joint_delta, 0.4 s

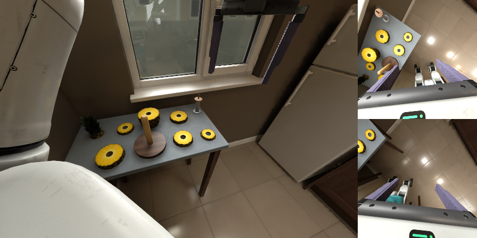R joints -21 140 47 88 -44 102 -147, 403 -282 413, 0 0 -100, 0 -100 0, 128. L joints 139 6 -126 53 145 -101 37, 501 90 412, 0 0 -100, 0 -100 0, 128. Torso joints 395. Base. Head 33 40. Camera 142 46 524, 65 41 -64, 54 -84 0

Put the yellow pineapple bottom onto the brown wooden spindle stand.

R500499500502500499500500 L490567529600429550615500 T501 B500500500
